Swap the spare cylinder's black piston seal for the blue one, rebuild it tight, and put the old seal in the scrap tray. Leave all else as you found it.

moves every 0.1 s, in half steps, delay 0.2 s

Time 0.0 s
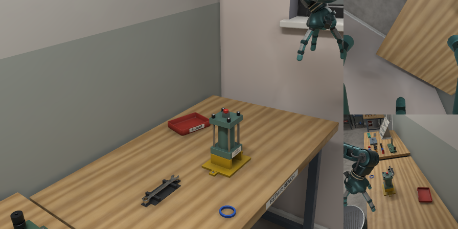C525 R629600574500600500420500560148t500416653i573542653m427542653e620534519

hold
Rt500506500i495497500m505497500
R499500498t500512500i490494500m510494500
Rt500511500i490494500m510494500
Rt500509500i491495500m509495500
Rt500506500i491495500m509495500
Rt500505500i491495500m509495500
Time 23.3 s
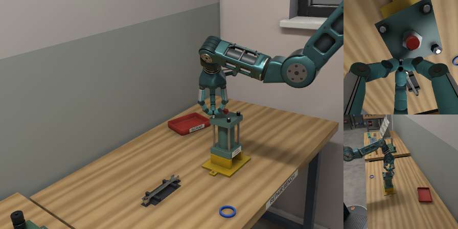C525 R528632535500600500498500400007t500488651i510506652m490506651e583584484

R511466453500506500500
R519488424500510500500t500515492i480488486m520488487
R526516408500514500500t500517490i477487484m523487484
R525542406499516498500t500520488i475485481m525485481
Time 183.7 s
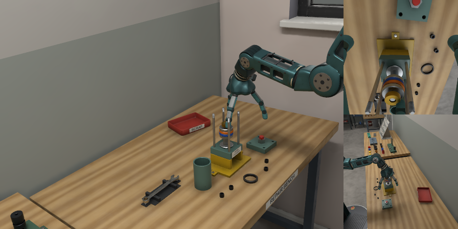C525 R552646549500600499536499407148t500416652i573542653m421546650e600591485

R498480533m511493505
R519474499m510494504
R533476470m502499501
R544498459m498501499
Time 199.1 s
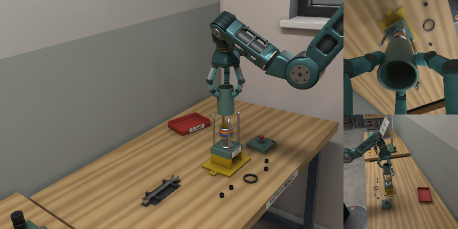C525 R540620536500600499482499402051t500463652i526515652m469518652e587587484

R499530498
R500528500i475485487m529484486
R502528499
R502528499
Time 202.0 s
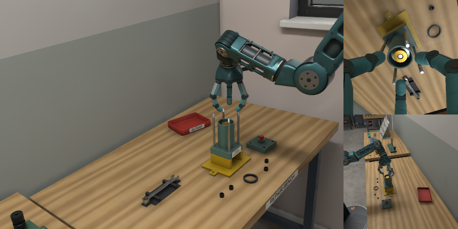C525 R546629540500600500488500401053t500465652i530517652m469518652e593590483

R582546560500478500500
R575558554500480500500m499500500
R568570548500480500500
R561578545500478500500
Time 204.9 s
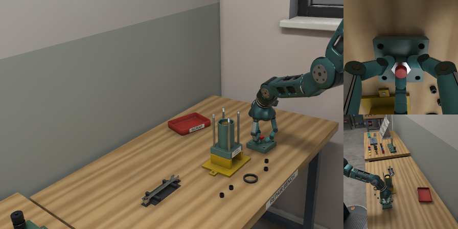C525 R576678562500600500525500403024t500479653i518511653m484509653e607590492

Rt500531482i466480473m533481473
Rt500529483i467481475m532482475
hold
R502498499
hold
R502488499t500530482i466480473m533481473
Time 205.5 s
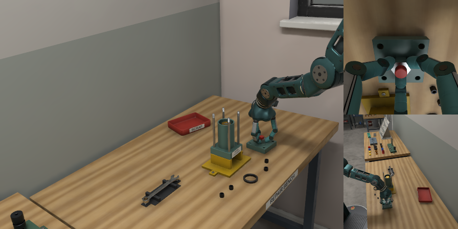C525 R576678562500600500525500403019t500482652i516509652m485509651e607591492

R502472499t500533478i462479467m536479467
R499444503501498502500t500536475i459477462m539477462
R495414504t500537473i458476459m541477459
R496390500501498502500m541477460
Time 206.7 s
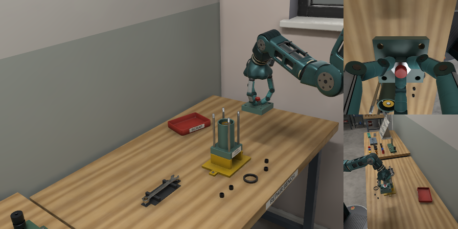C525 R570634557500600500530500404019t500482652i516509651m485508651e609593485

R424450448500496500500
R420472444
R419492442501498502500
R427506447501498502500
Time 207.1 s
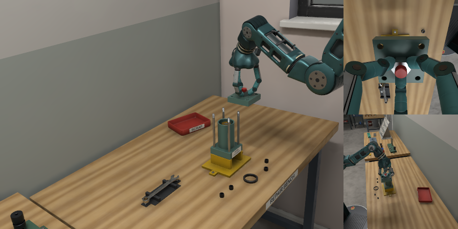C525 R554622547501600500532500405019t500482652i516509651m485508651e601591485

R443512458500498500500
R466510473
hold
R500494500
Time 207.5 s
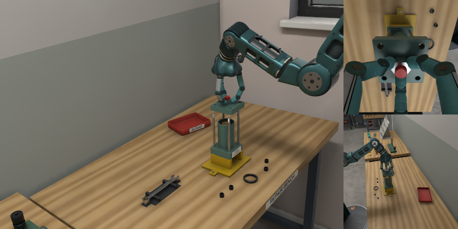C525 R539626536501600500533499406019t500482652i516509651m485508651e594590482

hold
hold
Rt500537473i458477460m541477460
Ri458477460m541477460
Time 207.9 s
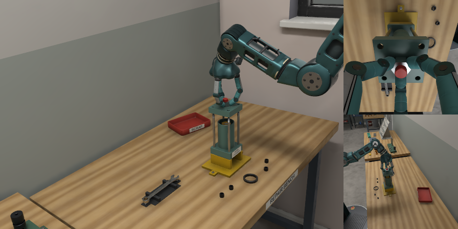C525 R539626537500600500533500406019t500482652i516509651m485508651e594590482

Ri458477460m541477460
R503490497i458477460m541477461
R505490496i458477460m541477461
Ri457477460m541477461
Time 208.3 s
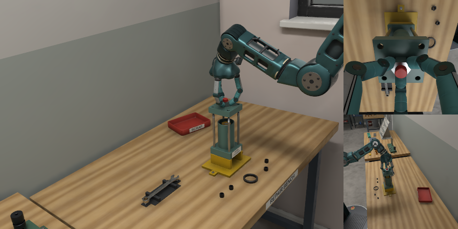C525 R539626536500600500533500406019t500482652i516509651m485508651e594590482

Ri457477460m541477461
Ri457477460m541477461
Ri457477460m541477461
R502492499i457477460m541477461
R502496499i457477460m541477461
R502502499i457478460m541478461
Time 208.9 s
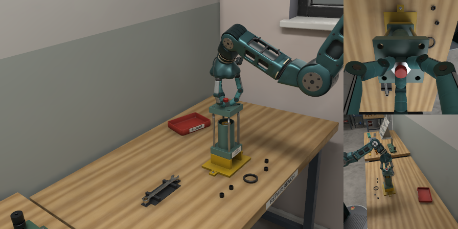C525 R539626536500600500533500406019t500482652i516509651m485508651e594590482

R502506499i457478460m541478461
R502510499i457478460m541478461
R502518499501498502500i457478460m541478461
R502526499i457478460m541478461
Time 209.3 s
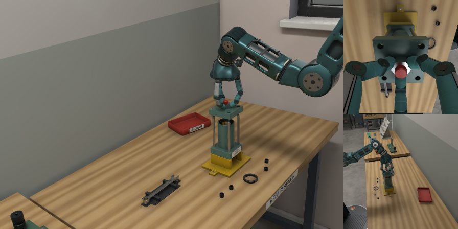C525 R539629536500600500533500406019t500482652i516509651m485508651e595591481

R502524499i457478460m541478461
R502514499i457478460m541478461
R502510499i457478460m541478461
R502508499i457478460m541478461
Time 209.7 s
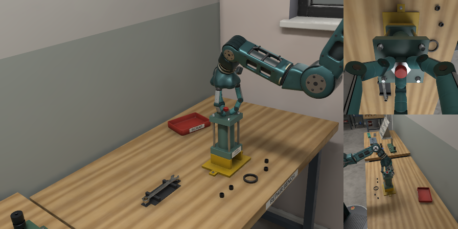C525 R539636536500600500534500406019t500482652i516509651m485508651e596591480

R502504499i457478460m541478461
Ri457478460m541478461
Ri457478460m541478461
Ri457478460m541478461
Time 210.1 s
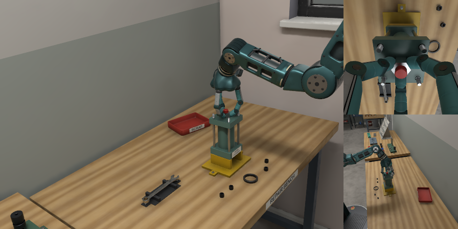C525 R539637536499600501534501406019t500482651i516509651m485508651e596591480

R503510501t500530481i465482473m534482473
R503508501t500511495i486493493m513493493
Rt500499500i500500501m500500501
R503506501t500499500i501500500m499500500
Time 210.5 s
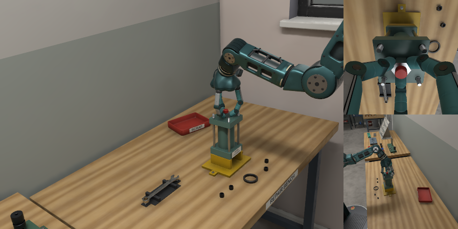C525 R539637536499600501534501406019t500482652i516509651m485509651e596591480

R503504501t500499500i501501500m499501500
R503492501t500499499i502501499m499501499
R502474499t500495500i505503500m495503500
R502460499t500491500i507504500m492505500
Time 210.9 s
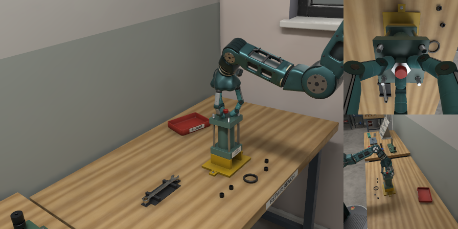C525 R539637536500600500534500406024t500480652i518510652m483510652e596592480

R503458497500502500500
R512464493500514500500i504502501
R523472489499526498500
R535486484497534499500m500500501
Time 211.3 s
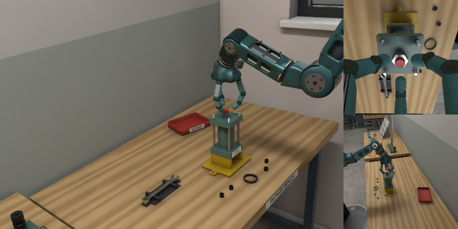C525 R540629536499600500532501405040t500471652i524514652m475514652e596591481

R542498481498536501500
R544508481500536500500m501500500
R544512481499536498500
R542518481499536498500
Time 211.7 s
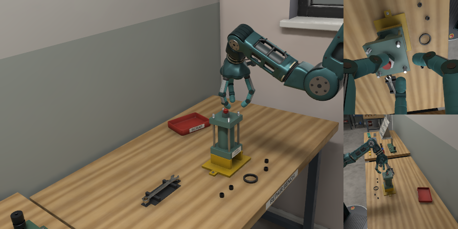C525 R549627532499600500504500400042t500471652i525515653m474515653e599593478

R538522483500534500500
R536528483500534500500
R536532483499536498500
R533532485499536498500
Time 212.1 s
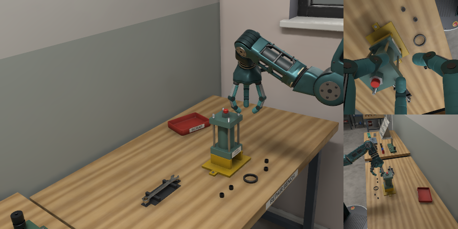C525 R556630528499600500481500402042t500471652i525515653m475514652e603595475

R532534488499536498500
R528538489500536500500
R526540490500536500500
R522542491500534500500
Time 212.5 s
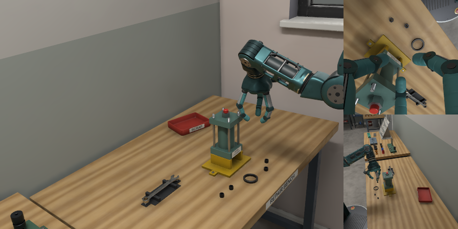C525 R564639525499600500451500413042t500471652i525515653m475514652e608596471

R520544492499534498500
R519544493499536498500
R516544492500536500500
R512546493500536500500
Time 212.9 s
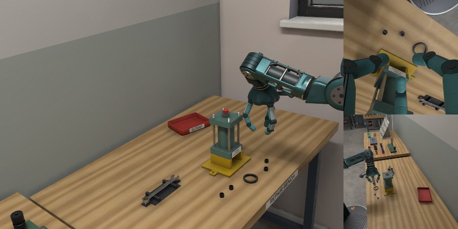C525 R569648523500600500430500429042t500471652i525515653m475514652e609597470

R511548496500536500500
R509548496500534500500
R506548498500534500500
R504546499500534500500
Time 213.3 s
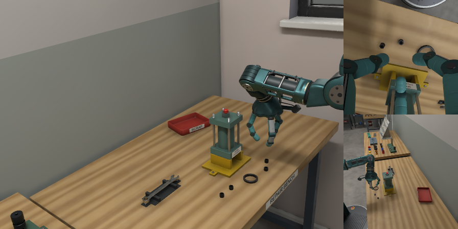C525 R571658521500600500415500447042t500471652i525515653m475514652e608597471

R502544499500532500500
R502536499500528500500
R502526499500522500500
R500514500
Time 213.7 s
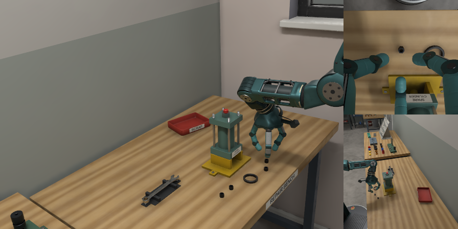C525 R572669521500600500404500472042t500471652i525515653m475514652e604595475

hold
R499500498500500500500
hold
R502500499
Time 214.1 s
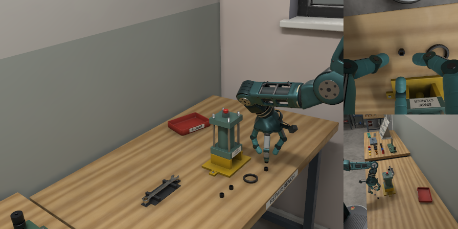C525 R572670521500600500403500477042t500471652i525515653m475514652e603595476

R502504499t500501501i497498500m502499500
R500522500t500504501i495497500m504498500
R499542498
R498546501t500506500i495497500m504498500
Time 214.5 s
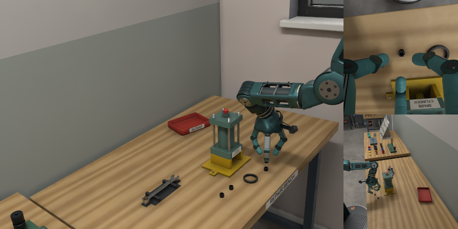C525 R572672521500600500403500477038t500472653i523513653m476514652e603594476

R498542501t500506500i495497500m504498500
R500534500t500506500i495497500m504498500
R500526500t500506500i495497500m504498500
R500516500t500506500i495497500m504498500
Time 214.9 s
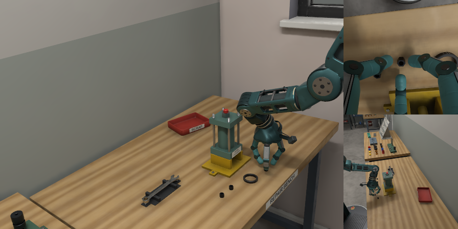C525 R572682521500600500403500477026t500479653i518510653m481511652e599593479

R500508500t500506500i495497500m504498500
Rt500506500i495497500m504497500
Rt500506500i495497500m504497500
R500500500t500506500i495497500m504497500
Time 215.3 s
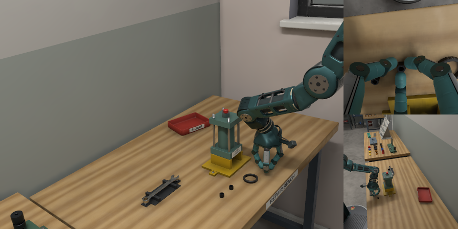C525 R572684521500600500403500477013t500486653i512507653m485509653e598592481

Rt500505498i494497497m505497498
Rt500513492i483490489m516491490
Rt500521486i474485479m526485481
Rt500523485i472484477m528484478
Rt500522486
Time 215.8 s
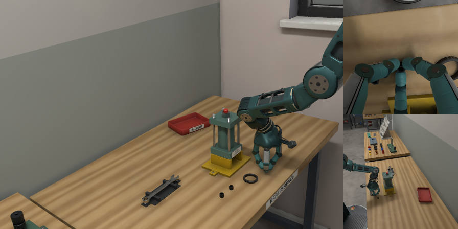C525 R572684521500600500403500477008t500490653i510506653m487507652e598592481

hold
Rm527485480
hold
hold
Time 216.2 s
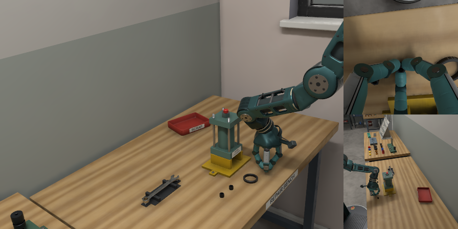C525 R572684521500600500403500477006t500490652i509505652m488507652e598592481

hold
hold
R498502501
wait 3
R500482500
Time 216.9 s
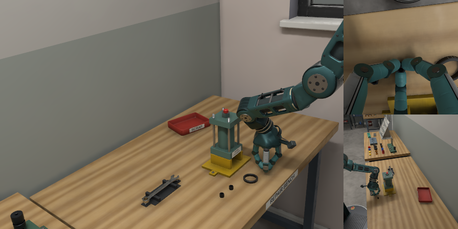C525 R572684521500600500403500477006t500490652i509505652m488507652e598592481

R500466500500498500500
R500458500500486500500
R501458502500472500500
R497456503500464500500
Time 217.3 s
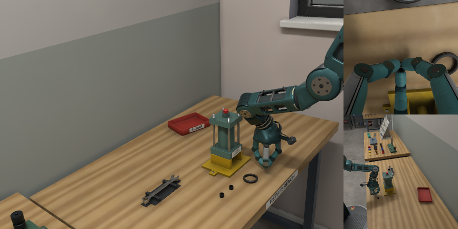C525 R572678521500600500404500473006t500490652i509505652m488507652e601594478

R495456504500462500500
R493456505500462500500
R491456506500462500500
R490456508500462500500
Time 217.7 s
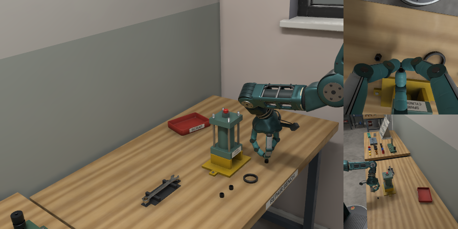C525 R571670522500600500413500450006t500490652i509505652m488507652e605596474

R490456508500462500500
R488456509500462500500
R487458510500462500500
R487458510500462500500
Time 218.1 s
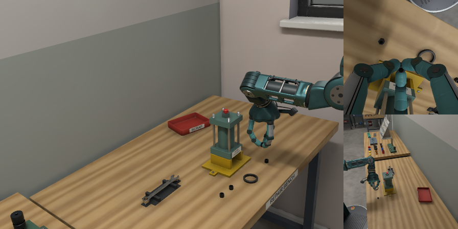C525 R568659524500600500434500425006t500490652i509505652m488507652e609597470

R487458510500462500500
R485458510500462500500
R484458513500462500500
R482460514500462500500
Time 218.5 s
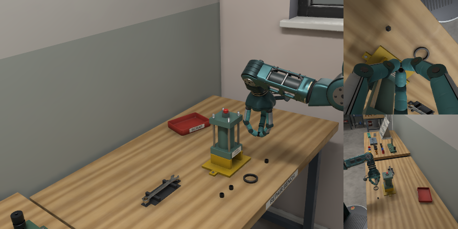C525 R565650526500600500458500409006t500490652i509505652m488507652e610597470

R482460514500462500500
R482460514500462500500
R482460514501462502500
R482462514500462500500
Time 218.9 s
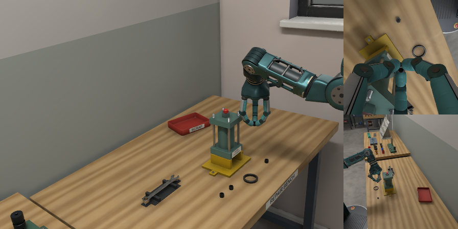C525 R562642529500600500482500402006t500490652i509505652m488507652e609597471

R481462516500462500500
R479462517500462500500
R477464518500462500500
R475466518498462501500
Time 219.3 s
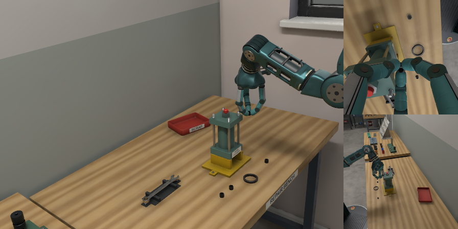C525 R557632532500600500515500401006t500490652i509505652m488507652e607596474

R475472518498462501500
R477492518501464502500
R482512514501470502500
R490524506500482500500
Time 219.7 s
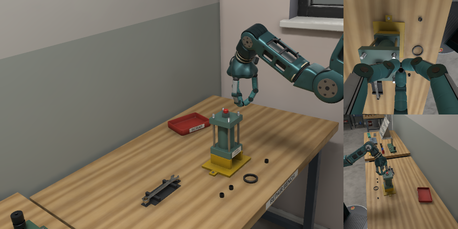C525 R552627537500600500542500409006t500490652i509505652m488507652e604594478

R496526501
R500518500
hold
hold
